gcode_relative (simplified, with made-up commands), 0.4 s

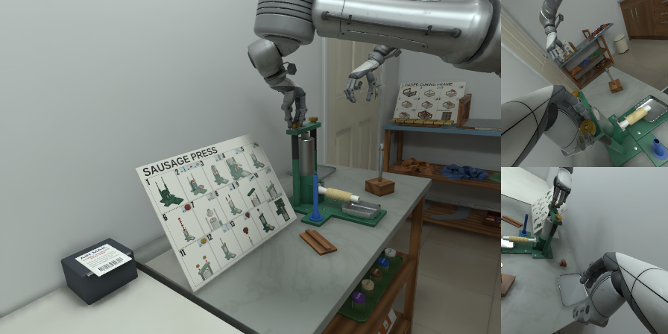R 614 -382 1053, 0 0 -100, 71 70 -1, 45, tips 14 20 134, 25 81 135, 7 81 135, -11 43 71. L 645 60 1030, 0 -1 -100, 4 100 0, 20, tips 15 -31 133, 26 -68 136, 4 -65 134, -12 -47 60. Base. Camera 108 899 1202, 63 -72 -30, -77 -64 -7

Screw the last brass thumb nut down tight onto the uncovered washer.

T1 G91 G1 X-9.9 Y11.4 Z-5.6 A0.0 B0.1 C4.3 S35.6
T1 M100 (thumb) 0.7 4.7 0.1
T1 M100 (index) -0.5 -3.7 0.0
T1 M100 (middle) 0.0 -4.0 -0.1
T2 G91 G1 X0.7 Y0.3 Z2.5 A0.0 B0.0 C0.0 S19.9
T2 M100 (thumb) -2.0 42.1 19.0
T2 M100 (index) 4.1 -26.3 10.9
T2 M100 (middle) -1.2 -15.4 7.0
